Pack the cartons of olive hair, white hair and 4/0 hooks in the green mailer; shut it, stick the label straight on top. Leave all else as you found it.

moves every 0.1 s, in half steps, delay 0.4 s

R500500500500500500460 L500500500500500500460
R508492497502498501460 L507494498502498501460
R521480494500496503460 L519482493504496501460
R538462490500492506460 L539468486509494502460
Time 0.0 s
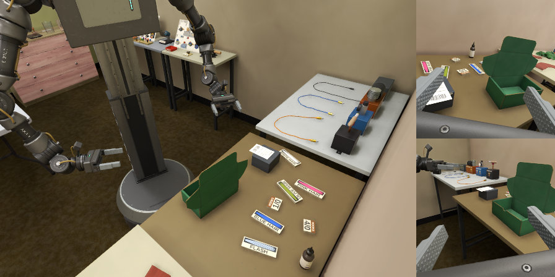C538 R402666434597507524525477406110e313597432 L516661503523507403403499477110e489596598

R554446486502488510460 L555454479513492503468
R567434481502486513462 L567444473515490505500
R571428479501486514500 L574438471516488506500
R571428482500486513500 L576438473518488507500
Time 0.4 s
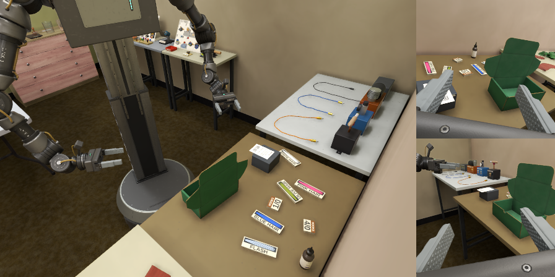C538 R404664434596508525527477406092e313595430 L518659502525508403403499475086e490595599

R571426482501484511500 L576434473518486507500
R572426480501484511500 L574434471516486506500
R574428479501486511500 L574434471516488506500
R574426479501486511500 L576434470515488507500
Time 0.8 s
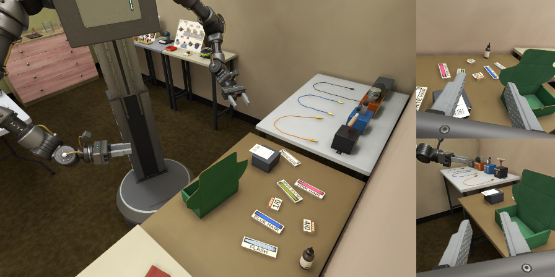C538 R419649430592516535538481409040e318584415 L533647496532521408406499467054e502586602

R572426480498484512500 L576434470515488507500
R572428480498486512500 L573436473515488507500
R572426480499486510500 L574434471515488507500
R572426480499486510500 L573434473515486507500
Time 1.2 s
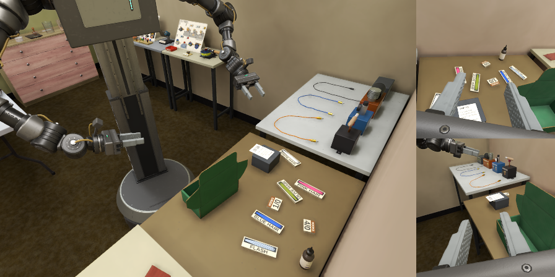C538 R434634426586523545549485414040e327571404 L549633490539533414409499458054e516574601

R571426479499486510500 L573434473516488509500
R571426479499486510500 L573436473516488509500
R571426479499486510500 L575436474516488509500
R572426480498486509500 L570436476515488510500
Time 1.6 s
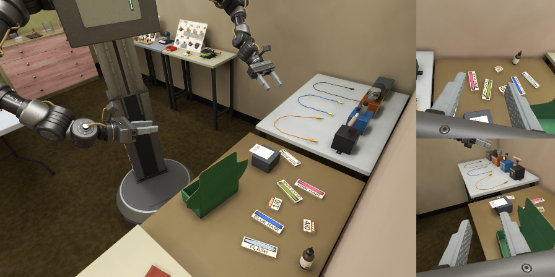C538 R450618421579530553559489420040e340559396 L565619484544544422413499450054e530559595

R572426480497486510500 L568438479515488510500
R572426480497486510500 L557450483513490509500
R569426480497486510500 L540466487512494508500
R567428481497488510500 L522480493
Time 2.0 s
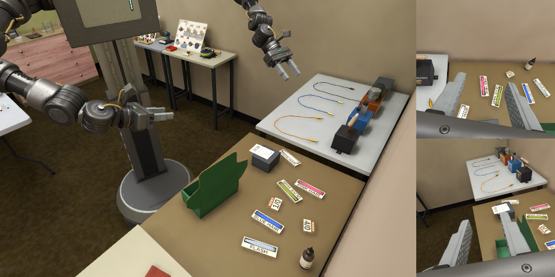C538 R463605417572535560566493425040e356547394 L578607479547554430418499443054e540546587

R565432479497488510500
R554442483496490507500
R542454488496492505500 L497498500500500500500
R525474492497496503500
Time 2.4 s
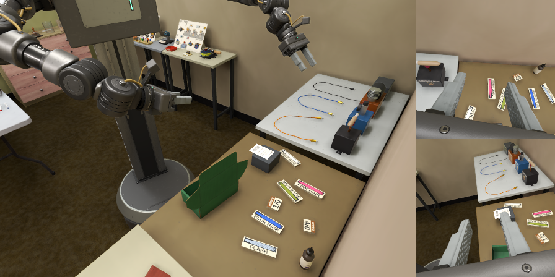C538 R480587413561542567575497434040e376535396 L591596475548564440422500438054e543546579

hold
L498500499
hold
hold
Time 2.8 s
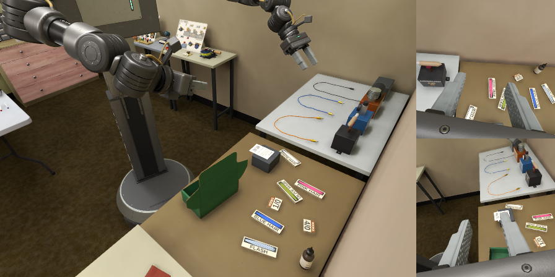C538 R490576409554547570579500439040e394527405 L592595475548564440422500437054e543546578

hold
hold
L502500501
hold
